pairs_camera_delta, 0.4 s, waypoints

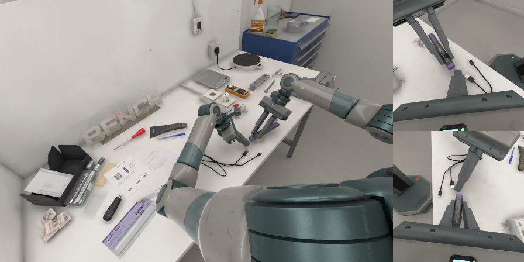R 280 15 883, -42 81 41, -50 -58 64, 24. L 227 54 868, 68 48 55, 8 70 -71, 0. Camera 1568, -9 -70 -71

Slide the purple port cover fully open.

R: position x=+0 y=+0 z=+0 rotation rx=+0.1 ry=+0.0 rz=+0.0 grip=-10 | L: position x=+7 y=-4 z=+0 rotation rx=+0.0 ry=-0.3 rz=-0.4
